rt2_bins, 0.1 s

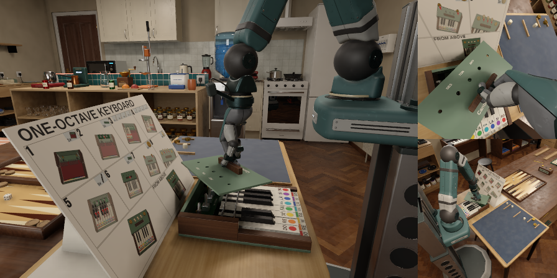R 307 293 118, -41 44 -80, 55 -58 -60, 0, tips 44 64 105, 20 47 120, 6 40 64. Base. Camera 163 828 341, 37 -89 -28, -93 -38 -1

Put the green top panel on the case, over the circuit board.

0 128 131 128 127 129 115 255 128 128 128 128 128 128 128 128 128 128 128 128
